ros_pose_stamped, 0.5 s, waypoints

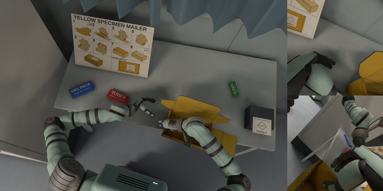R 431 -22 877, 8 13 -99, -8 99 12, 31, tips 13 17 104, 18 61 105, 3 62 105. L 496 70 891, 14 -91 -38, -87 -30 40, 81, tips 13 8 104, 18 -87 105, 4 -87 105. Base. Camera 130 -23 2070, 33 13 -94, 37 -93 0
right_pose: {position: {x: 0.4310, y: -0.0221, z: 0.8770}, orientation: {x: -0.037, y: 0.996, z: 0.063, w: 0.043}}
right_gripper: {position: 0.0315}
right_thumb: {thumb_x: 0.0128, thumb_y: 0.0174, thumb_z: 0.1044}
right_index: {index_x: 0.0177, index_y: 0.0615, index_z: 0.1051}
right_middle: {middle_x: 0.0033, middle_y: 0.0615, middle_z: 0.1055}
left_pose: {position: {x: 0.4956, y: 0.0699, z: 0.8910}, orientation: {x: 0.735, y: -0.389, z: 0.330, w: 0.447}}
left_gripper: {position: 0.0806}
left_thumb: {thumb_x: 0.0128, thumb_y: 0.0079, thumb_z: 0.1039}
left_index: {index_x: 0.0175, index_y: -0.0871, index_z: 0.1048}
left_middle: {middle_x: 0.0037, middle_y: -0.0871, middle_z: 0.1052}
base: {forward: 0.0000, left: 0.0000, turn_left: 0.000}

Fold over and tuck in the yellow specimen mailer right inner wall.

right_pose: {position: {x: 0.4183, y: -0.1005, z: 0.9390}, orientation: {x: -0.017, y: 0.994, z: 0.021, w: 0.102}}
right_gripper: {position: 0.0383}
right_thumb: {thumb_x: 0.0128, thumb_y: 0.0142, thumb_z: 0.1044}
right_index: {index_x: 0.0177, index_y: 0.0645, index_z: 0.1051}
right_middle: {middle_x: 0.0033, middle_y: 0.0645, middle_z: 0.1055}
left_pose: {position: {x: 0.4576, y: 0.0506, z: 0.9232}, orientation: {x: 0.653, y: -0.645, z: 0.237, w: 0.319}}
left_gripper: {position: 0.0776}
left_thumb: {thumb_x: 0.0127, thumb_y: 0.0051, thumb_z: 0.1049}
left_index: {index_x: 0.0175, index_y: -0.0852, index_z: 0.1058}
left_middle: {middle_x: 0.0037, middle_y: -0.0844, middle_z: 0.1052}
base: {forward: 0.0000, left: 0.0001, turn_left: 0.000}
